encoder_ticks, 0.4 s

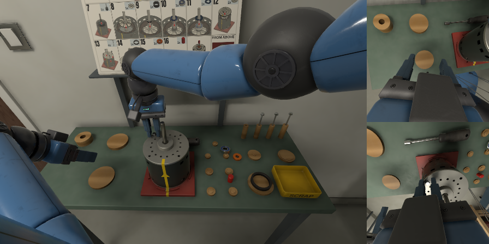R joints -46 55 28 0 -83 47, 518 235 942, 0 0 -100, -2 -100 0, 18. L joints 48 4 103 33 -93 -65, 453 445 933, 53 -22 -82, -39 -92 0, 66. Torso joints 754. Base. Camera 105 140 1314, 77 -1 -64, -5 -100 -5
1527,2673,2370,2047,1099,2579,18,2589,2094,3218,2420,989,1314,66,754,0,0,2048

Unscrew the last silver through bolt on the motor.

1527,2667,2381,2046,1096,3185,18,2589,2094,3218,2420,989,1314,66,754,0,0,2048
